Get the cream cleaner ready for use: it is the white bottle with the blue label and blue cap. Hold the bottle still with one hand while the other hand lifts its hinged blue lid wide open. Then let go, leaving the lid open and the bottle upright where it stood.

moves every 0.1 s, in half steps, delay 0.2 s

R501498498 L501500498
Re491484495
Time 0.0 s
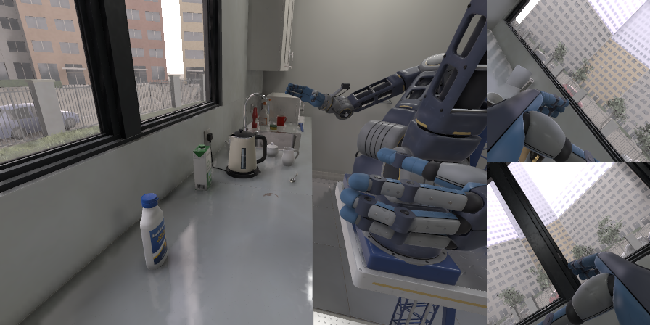C522 R550521468437490423429468563081t513490603i518589604m503590605r489590602e667501467 L530524296424490564564498577080t513510603i518411604m503411605r489410602e586464331

Re473460489
Re461446485 L503498500
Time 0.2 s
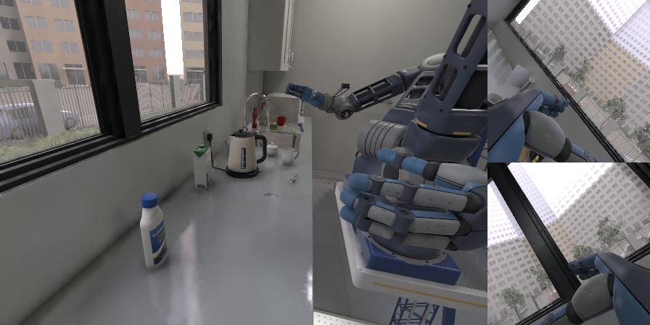C522 R550520468437490423429468563081t513490603i518589604m503590605r489590602e667501467 L530524296424490564564498577080t513510603i518411604m503411605r489410602e586464331

Re455446483
Re453448482
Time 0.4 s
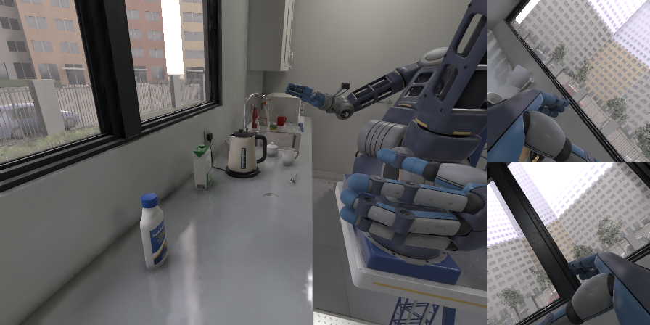C522 R550520468437490423429468563081t513490603i518589604m503590605r489590602e664497466 L530524296424490564564498577080t513510603i518411604m503411605r489410602e586464331

Re449450484
Re447452484
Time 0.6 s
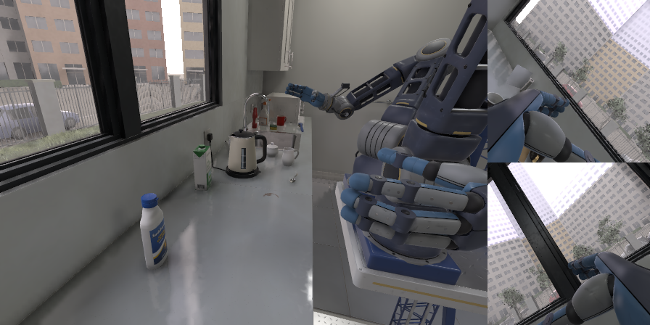C522 R550520468437490423429469563081t513490603i518589604m503590605r489590602e659491464 L530524296424490564564498577080t513510603i518411604m503411605r489410602e586464331

R499494502503502500500e452458480 L496502502
R494482508510504497500e465464470 L485506503500502500500
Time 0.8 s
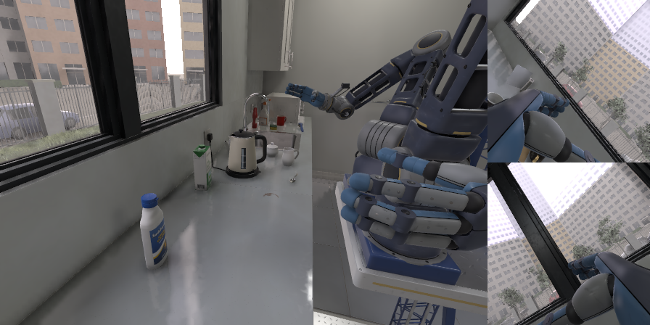C522 R550520468437490423429468563081t513490603i518589604m503590605r489590602e654486461 L530523296424490564564498577080t513510603i518411604m503411605r489410602e586464331

R483462515516506495500e467460457 L472512506498504499500
R471442518526510492500 L459518511
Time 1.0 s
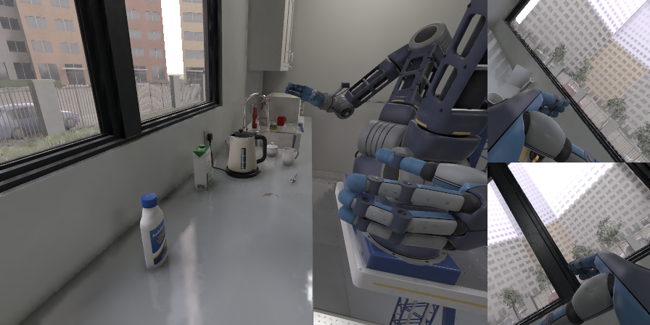C522 R549520468436492424429468563081t513490603i518589604m503590605r489590602e649481459 L529524297424490564564498577080t513510603i518411604m503411605r489410602e586464331

R457430513532510492500 L451522515498504499500
R442426503533510490500 L447524517497504498500
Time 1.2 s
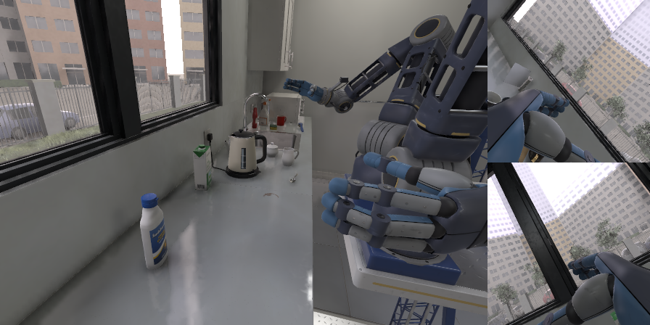C522 R547515470434499425430465562081t513490603i518589604m503590605r489590602e645477455 L525526298425490565565498576080t513510603i518411604m503411605r489410602e585464330

R428428492533506490500 L446526521497504498500
R416436481531502489500 L447528522498504499500
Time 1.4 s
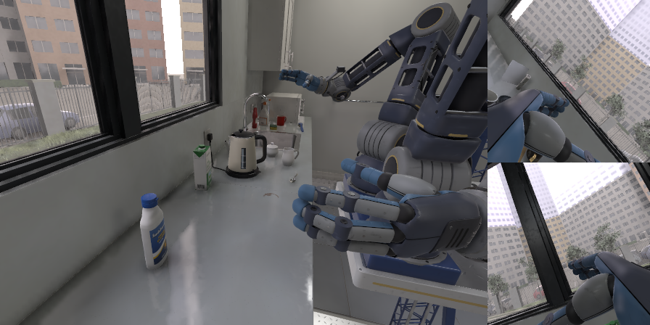C522 R543510471432508427431460560081t513490603i518589604m503590605r489590602e640471446 L521528299425491566566498575080t513510603i518411604m503411605r489410602e583465328

R409446470529500489500 L450528525498504499500
R404460461526498490500 L452528526497504498500
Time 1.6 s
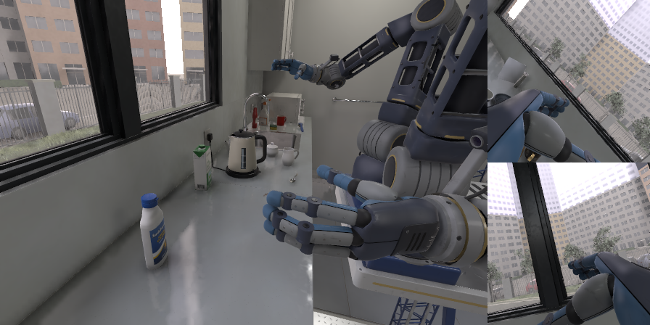C522 R532501470431523431430455555081t513490603i518589604m503590605r489590602e633466439 L513531302427492567568499574080t513510603i518411604m503411605r489410602e580466326

R402476457523496490500 L454528530497504498500
R401490454517494491500 L453528532498504499500
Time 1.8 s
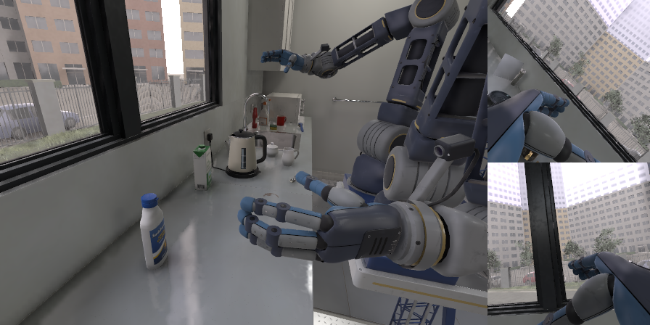C522 R522496466432533434428452550081t513490603i518589604m503590605r489590602e628464435 L508535304428493569569499572080t513510603i518411604m503411605r489410602e577468323

R401504451515492491500 L456528534498504499500
R404516451512490491500 L457528535498504499500
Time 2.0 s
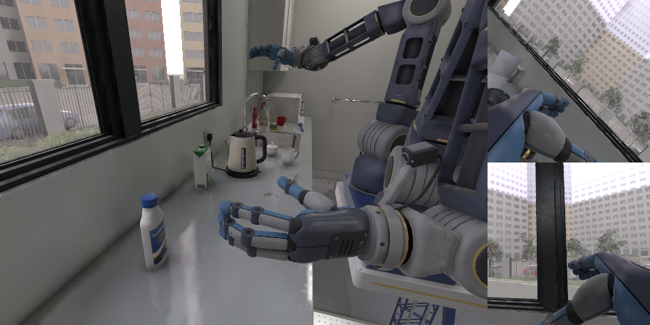C522 R511494461435541436425451545081t513490603i518589604m503590605r489590602e621463434 L502538308429495570570499571080t513510603i518411604m503411605r489410602e573469321

R407528451509490489500 L461530538498504499500
R410536450506490489500 L462530539498504499500
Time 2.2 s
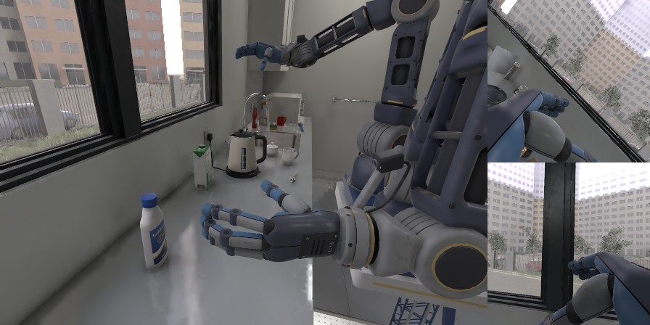C522 R500496456439546436422452539081t513490603i518589604m503590605r489590602e611461431 L497541311430495571571499570080t513510603i518411604m503411605r489410602e570471319

R413544453503488490500 L465528541497504498500
R417552454502488491500 L467528543496504499500e467520487
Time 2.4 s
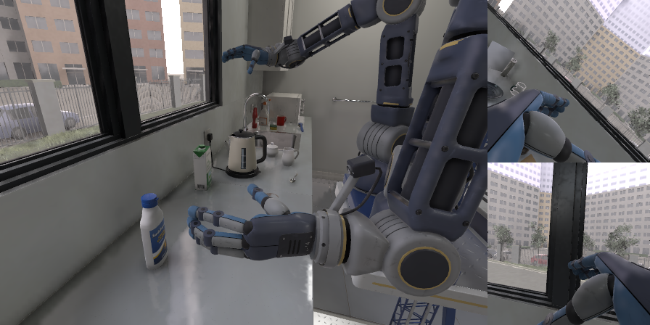C522 R490499450444551435418454535081t513490603i518589604m503590605r489590602e599461427 L493545315431496572572499569080t513510603i518411604m503411605r489410602e566473317

R421560454500490490500 L467530546498504499500e465522486
R426566455497490490500 L472528546498504499500
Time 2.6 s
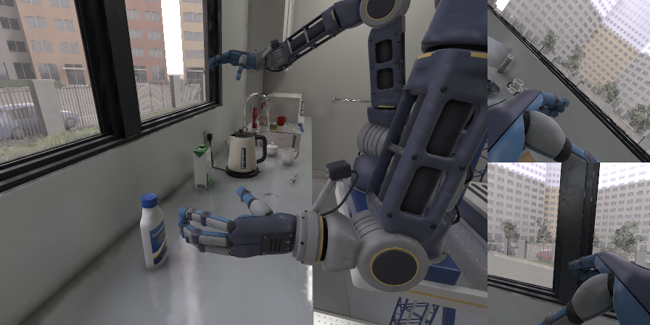C522 R481505445449554433415457530081t513490603i518589604m503590605r489590602e586463422 L488548320432498573573500568080t513510603i518411604m503411605r489410602e562475316

R430570456495490491500 L475528549498504499500
R435576460493490489500e410550479 L475528552498504499500
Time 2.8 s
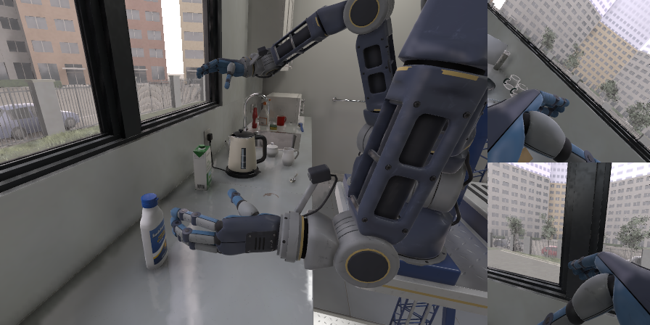C522 R472512440454556431412461527081t513490603i518589604m503590605r489590602e575466418 L485551325433498574574499567080t513510603i518411604m503411605r489410602e558477314

R441580459490490490500e413554481 L477528553498504499500
R444584462490492490500 L480526553496504499500
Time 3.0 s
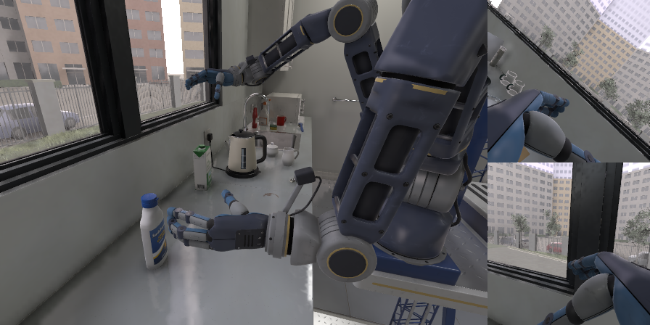C522 R465520435459556428410465524081t513490603i518589604m503590605r489590602e565471416 L482555330434499575575499566080t513510603i518411604m503411605r489410602e553479314

R448588462489492491500 L482526552496504499500
R452592460486492492500 L486528555498506499500
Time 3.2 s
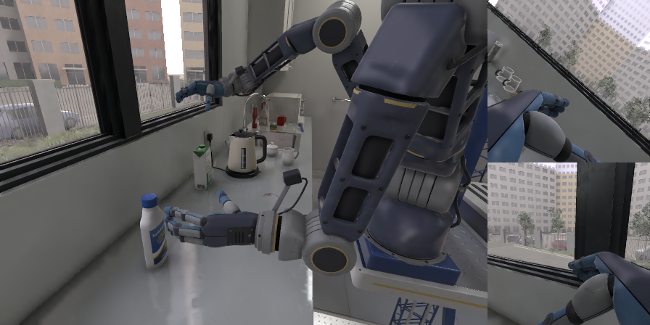C522 R459529430464555424407469522081t513490603i518589604m503590605r489590602e556477413 L479558336435500576576500565080t513510603i518411604m503411605r489410602e549482314

R457594464485494491500 L481528554498506499500
R461596465483494489500e436570498 L472528546497504498500
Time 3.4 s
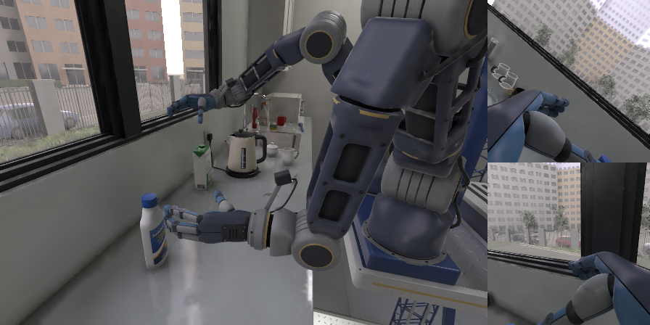C522 R453539426468552421406474520081t513490603i518589604m503590605r489590602e548483413 L477561342437501577577500563080t513510603i518411604m503411605r489410602e544484314

R466598466480494490500e440576499 L465530541497504498500
R470600467477496490500e445578506 L462530536498504499500
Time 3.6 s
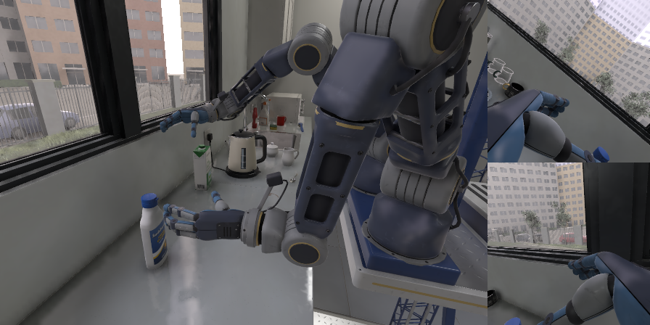C522 R448549422472549417404479519081t513490603i518589604m503590605r489590602e541490413 L474564347438502579579500562080t513510603i518411604m503411605r489410602e540487315

R474602468477498490500e450578509 L459530534498504499500
R479604468475500490500e453582509 L456528531498504499500
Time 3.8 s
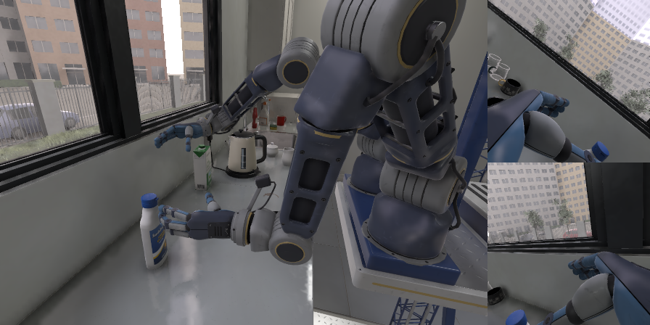C522 R445560418476543413403484519081t513490603i518589604m503590605r489590602e534498413 L470568352439503580580500561080t513510603i518411604m503411605r489410602e535490316

R484600472475502490500 L458528528498504499500
R490588477476502492500 L463524522498502499500
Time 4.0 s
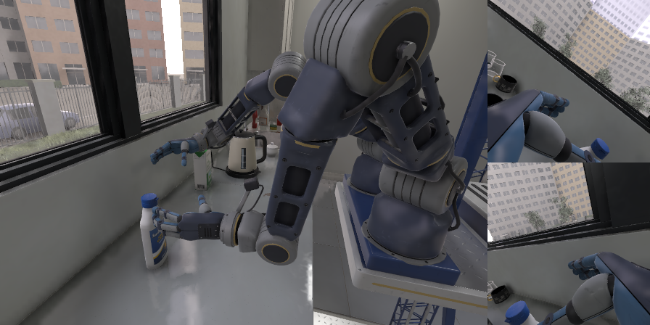C522 R442571414479536409402490519081t513490603i518589604m503590605r489590602e528506414 L465571355441504580581500559080t513510603i518411604m503411605r489410602e531494317

R495566484481502495500 L471518515
R497544490488502496500 L480510510
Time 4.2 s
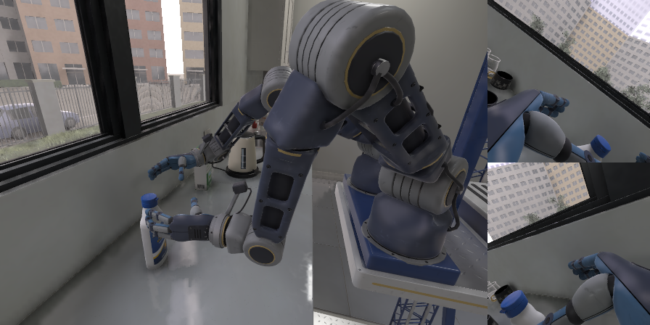C522 R440582411479528406402495520081t513490603i518589604m503590605r489590602e524515415 L460575358442505581581500558080t513510603i518411604m503411605r489410602e527498318

R499524494494502498500 L490504503
L497500500
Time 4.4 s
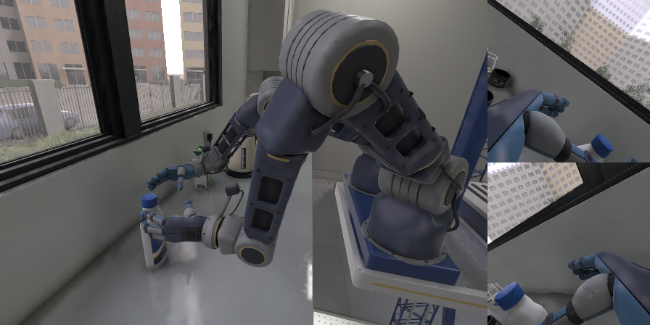C522 R439588409479522405402499521081t513490603i518589604m503590605r489590602e521522416 L457577359442505581581500558080t513510603i518411604m503411605r489410602e524500319

hold
R503498500500500500500
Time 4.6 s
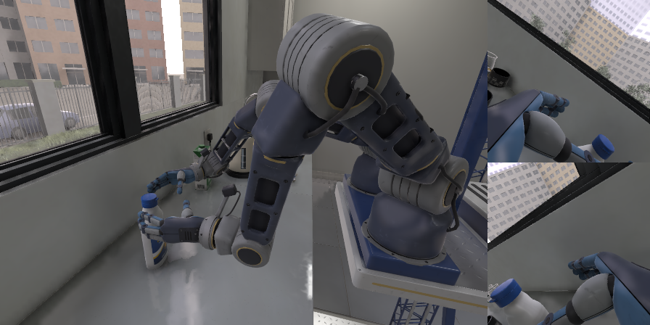C522 R439590409479521405402500522081t513490603i518589604m503590605r489590602e520524417 L456577359442505581581500558080t513510603i518411604m503411605r489410602e523501320

R503498500
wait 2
R504496501 L504496501
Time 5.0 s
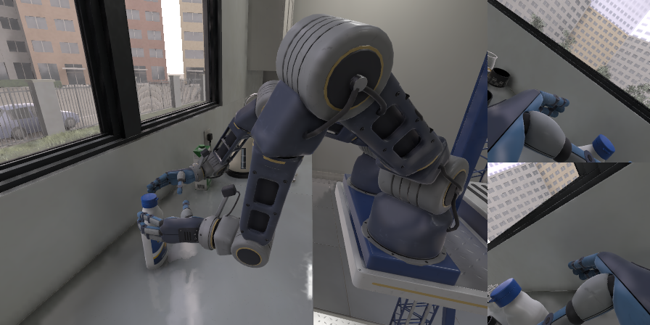C522 R439590409479521405402500522081t513490603i518589604m503590605r489590602e520524417 L456577359442505581581500558080t513510603i518411604m503411605r489410602e523501320

hold
R503496500
L503496500
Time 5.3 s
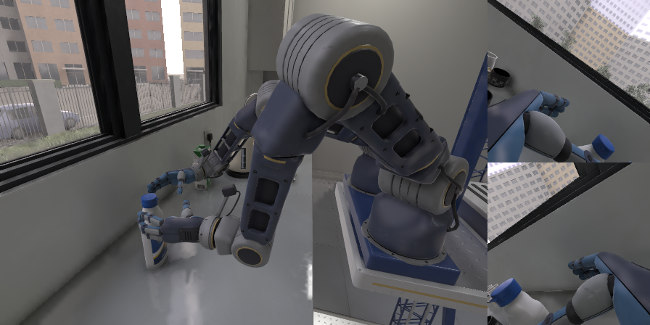C522 R439590409479521405402500522081t513490603i518589604m503590605r489590602e520524417 L456577359442505581581500558080t513510603i518411604m503411605r489410602e523501320

hold
R503498500t500504501i500496501m500495500r500495500
R507508485i500495501 L498502503e498506493
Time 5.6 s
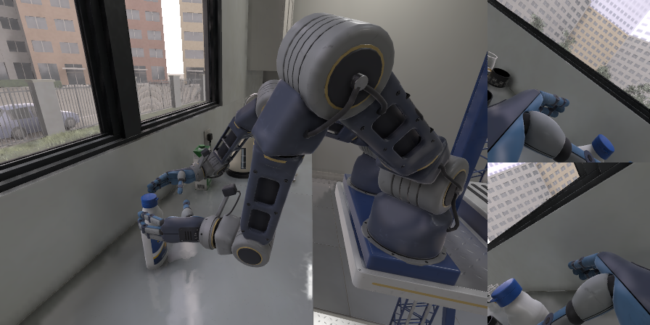C522 R439590409479521405402500522081t513490603i518589604m503590605r489590602e520524417 L456577359442505581581500558080t513510603i518411604m503411605r489410602e524501320

R511520466500502500500i500494501m500495500r500495500 L495504506
R508530438498504499500t500507500i500495500m500495500r500495500 L490508510
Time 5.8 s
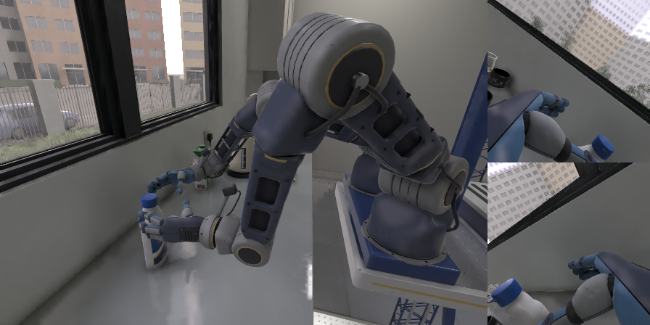C522 R440590409479521405402500522081t513490604i518588605m503589605r489589602e520524417 L456577359442505581581500558080t513510603i518411604m503411605r489410602e524501320

R501534417500506500500t500506500i500495500m500495500r500495500e500516447 L485510513
R493530414500504500500t500505500i500496500m500495500r500495500e500520447 L482512514
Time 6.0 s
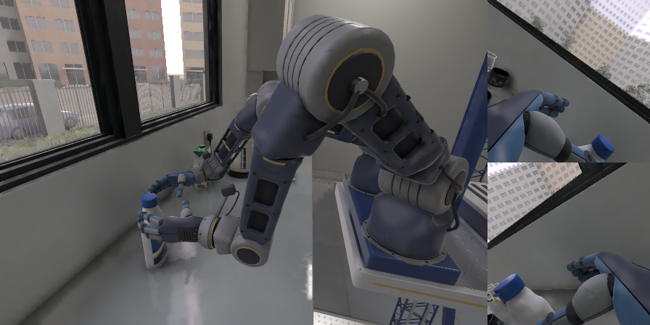C522 R440592405478521405403500522078t513493604i518584605m503585605r490585602e520524415 L455577360442505581581500558080t513510603i518411604m503411605r489410602e523502319

R489520423t500505500i500495500m500495500r500495500e500520457 L482512514
R489512446t500506500i500495500m500495500r500495500 L482514517
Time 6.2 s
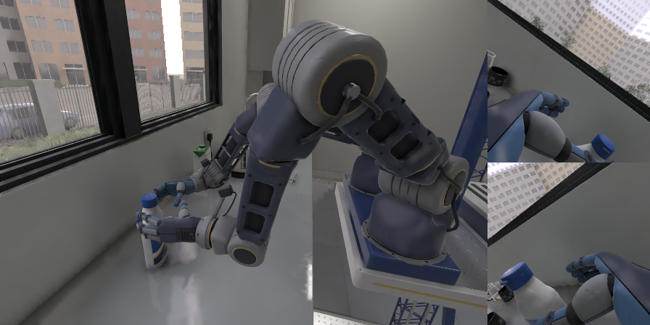C522 R440596397476521405403500524070t513498604i518580605m503582605r490582602e520526409 L454579361442505581581500558080t513510603i518411604m503411605r489410602e522503320

R494506465i500496500m500495500r500495500 L482514517
R497500485t500505500i500496500m500495500r500495500 L482512517
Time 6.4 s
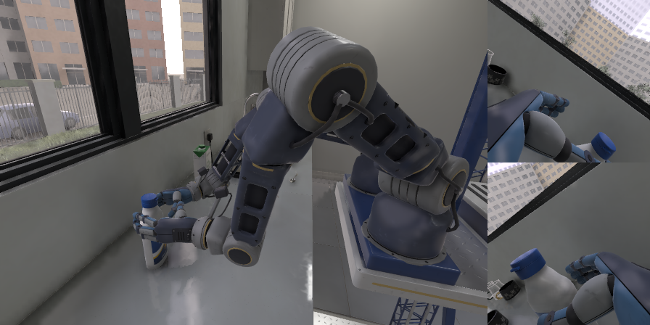C522 R439599388476521405403500525066t513500604i518578605m503579605r490579602e521528405 L451580363442505581581500558080t513510603i518411604m503411605r489410602e520505320

Rt500505500i500495500m500495500r500495500 L481512515
Rt500505500m500495500r500495500 L481512515
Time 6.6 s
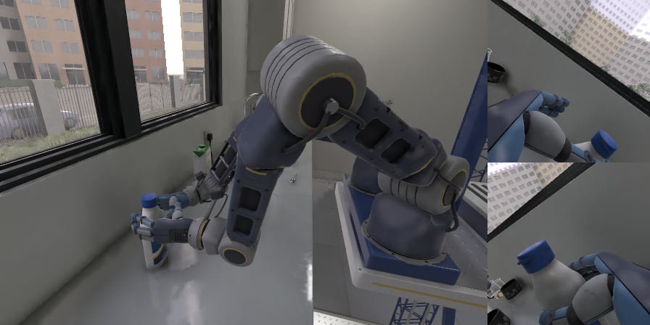C522 R438600384476521405403500525059t513504604i518575605m503576605r490576602e521529403 L449582365442505581581500558080t513510603i518411604m503411605r489410602e518507322

Rt500505500i500495500m500495500r500495500 L482512517498498499500
Rt500504500i500495500m500495500r500495500 L485510513
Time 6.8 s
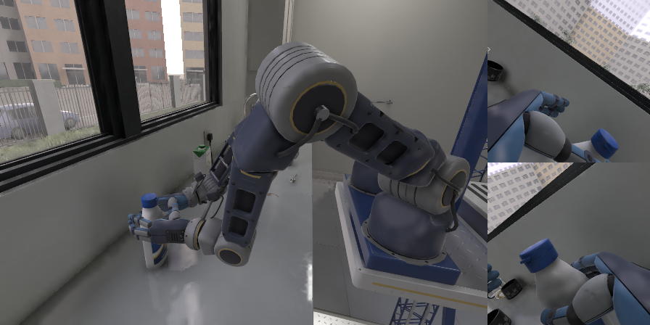C522 R438600383476521405403500525054t513506604i518572605m503573605r490573602e521529403 L447583366442505581581500558080t513510603i518411604m503411605r489410602e516509323

R503498500t500504500i500495500m500495500r500495500 L489508511
R503498500t500504500i500495500m500495500r500499500 L492506507
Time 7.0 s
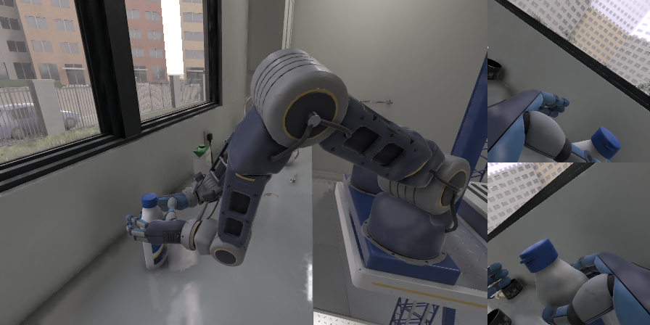C522 R438600383476521405403500525048t513509604i518570605m504570605r490570602e521529403 L444585368441506581581500559080t513510603i518411604m503411605r489410602e515511324

Rt500504500i500498500m500499500r500499500 L495504506
Rt501520497i500490499m500496499r500497500
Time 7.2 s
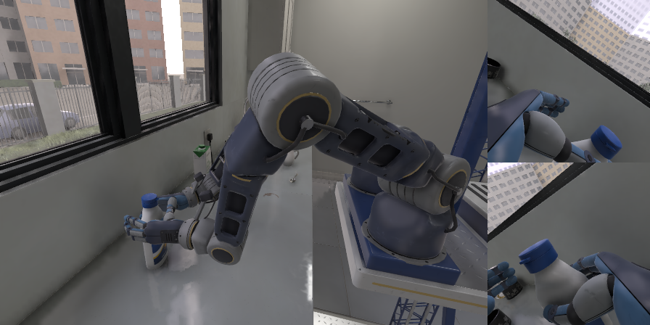C522 R438600383476521405403500525044t513511604i518567605m504567605r490568602e521529403 L443586369441506581581500559080t513510603i518411604m503411605r489410602e514512325

Rt503534490i500482496m500491497r500495499
Rt504538486i499478494m500488496r500494499
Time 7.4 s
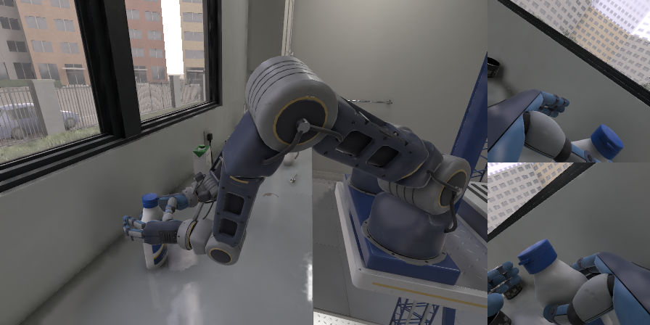C522 R438600383476521405403500525043t513511605i518566606m504566606r490567602e521529403 L442587370441506581581500559080t513510603i518411604m503411605r489410602e513513325

Rt504538485i499476493m500486496r500493499
L500496500
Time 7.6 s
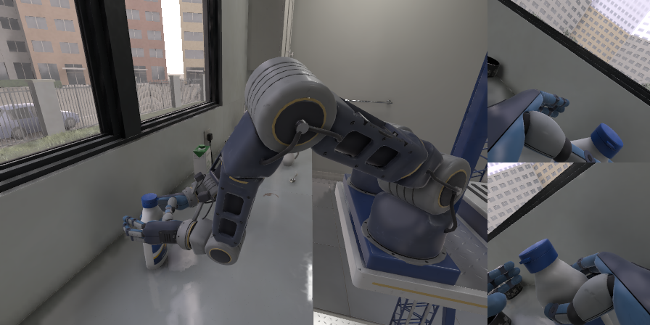C522 R438600383476521405403500525040t513514604i518566606m504567605r490567602e521529403 L442587370441506581581500559080t513510603i518411604m503411605r489410602e513513325

R503502500 L489496507502500501500
R503506500 L477496517
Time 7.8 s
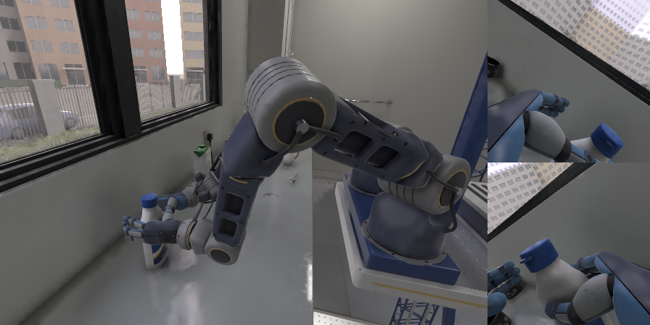C522 R438600383476521405403500525039t513514604i517565605m503566605r489567602e521529403 L442587370441506581581500559080t513510603i518411604m503411605r489410602e513513325

R503508500 L468498521
R504512501 L468500518500498500500
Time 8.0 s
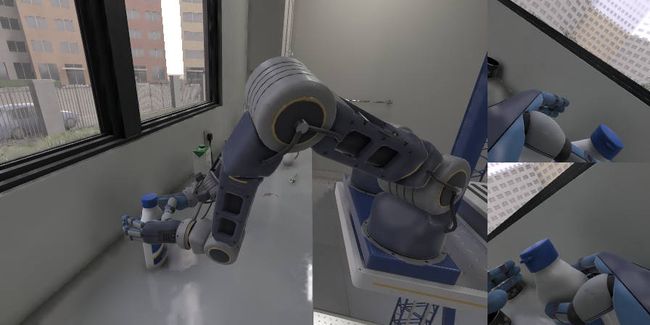C522 R438600383476521405403500525039t513514604i517565605m503566605r489567602e521529403 L441587370441505581581500559080t513510603i518411604m503411605r489410602e513513326

L476498512
L482496507e497508500
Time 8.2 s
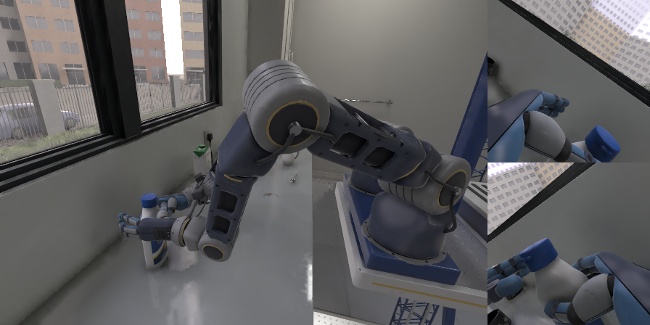C522 R438600383476520405403499525039t514514604i518565605m503566605r489566602e520530403 L437587373441505581581500559080t513510603i518411604m503411605r489410602e512514328

L489492501
R506510499t501538486i499476493 L497486500
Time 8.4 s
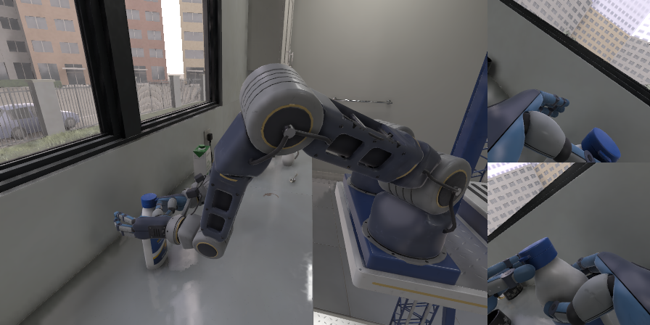C522 R438600383476520405403499525039t515514604i518565605m504566605r490566602e520530403 L434587374441505580580500559080t513511603i518411604m503411605r489410602e511515329

L499480502t501496502
L500480500t502495502
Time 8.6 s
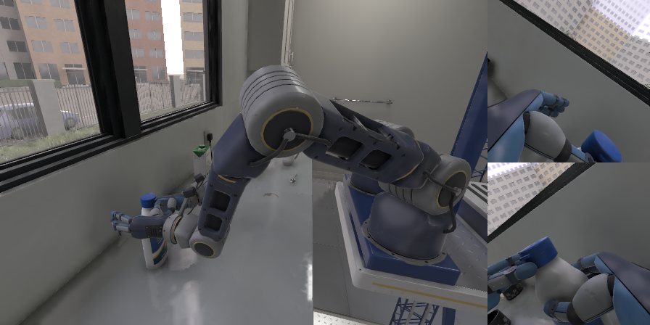C522 R438600383475520405403499525039t515514604i518566605m504566605r490566602e520530403 L433587374441505580581500559080t512514602i518411604m503411605r489410602e511516328

L500480500t503494502
Rt500538486 L500478500t505493503
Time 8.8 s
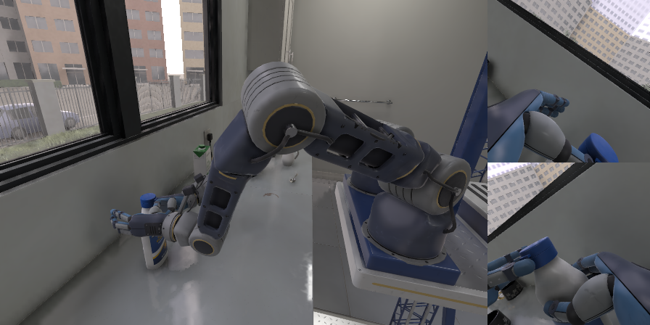C522 R437600383475520405403499525039t515514604i518565605m504566605r490566602e520530403 L432585374441505580581500559080t511514602i518411604m503411605r489410602e511514329

L499476502t508493503
R507510501 L499474502t511492504
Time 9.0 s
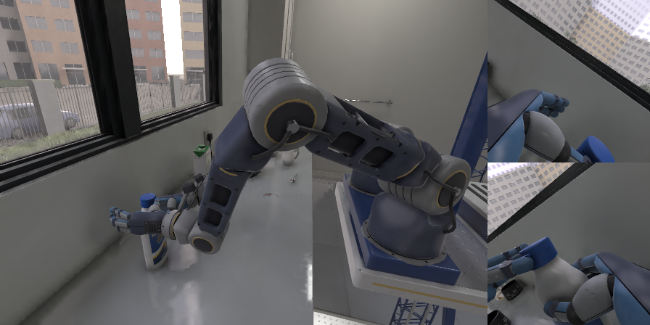C522 R437600383475520405403499525039t515514604i518566605m504566605r490566602e520530403 L432584374441505580581500559080t507514601i518411604m503411605r489410602e512513329

L497478500t506495502
L494478501t500501500
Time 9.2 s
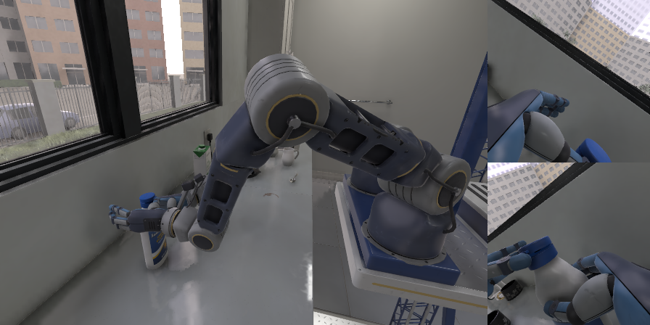C522 R437600383475520405403499525039t515514604i518566605m504566605r490566602e520530403 L432582374441505580581500559080t506513601i518411604m503411605r489410602e513511329

Rt499538485i499477494m500487497 L488480503t498503499
L482482504t497503499
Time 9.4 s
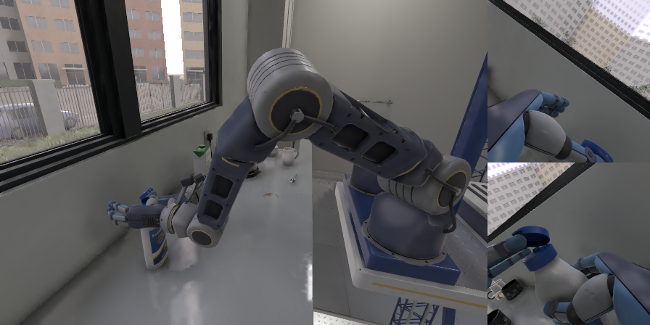C522 R438600383476520405403499525039t515514604i518565605m504566605r490566602e520530403 L432579374441505580580500559080t515507604i518411604m503411605r489410602e513510329

L478486503t498502499
L475490503
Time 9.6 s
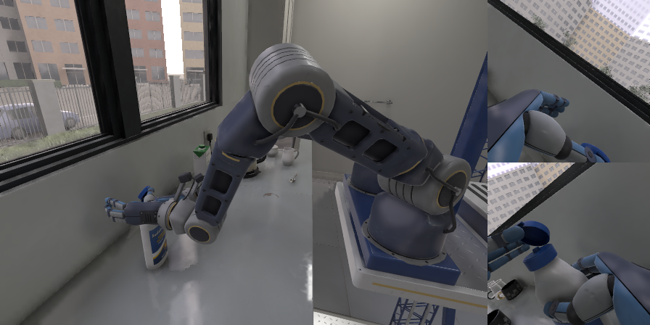C522 R438600383476520405403499525039t514514604i518565605m504566605r490566602e520530403 L430577374441505580580500559080t514508604i518411604m503411605r489410602e514508330

L474496505
L472502504
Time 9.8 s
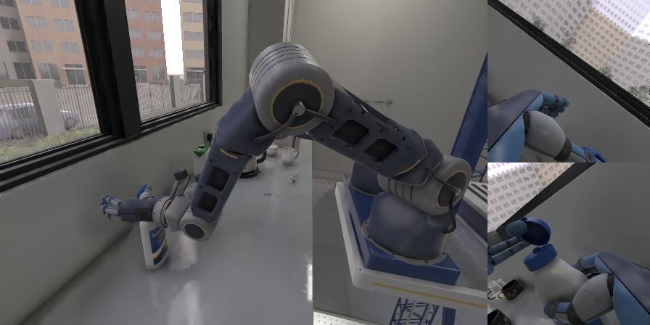C522 R438600383476520405403499525039t514514604i518565605m504565605r490566602e520530403 L428576375441505580580500559080t513510603i518411604m503411605r489410602e514508331

L475506503
L479510504
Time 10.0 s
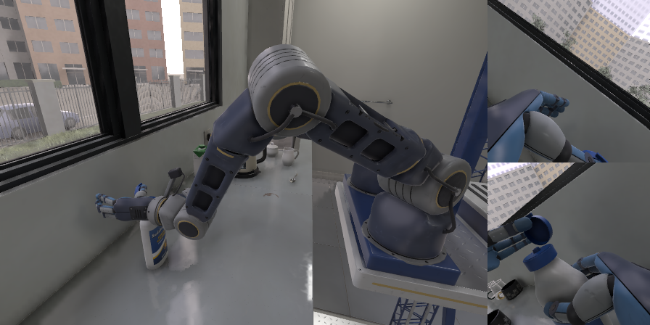C522 R438600383476520405403499525039t514514604i518565605m504565605r490566602e520530403 L424576375441505580580500559080t513510603i518411604m503411605r489410602e513509332

L485510503
L490510503e491520495
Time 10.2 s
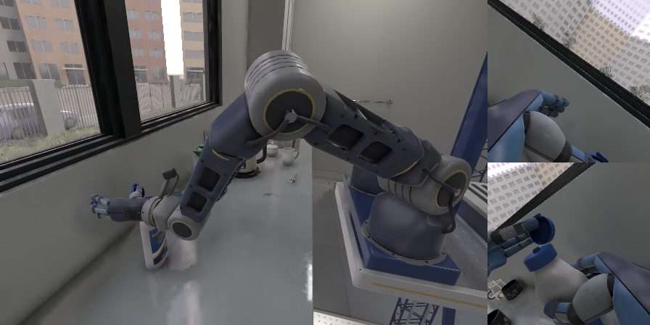C522 R438600383476520405403499525039t514514604i518565605m504565605r490566602e520530403 L421577375441505580580500559080t513511603i518411604m503411605r489410602e512511332

L496506502
hold
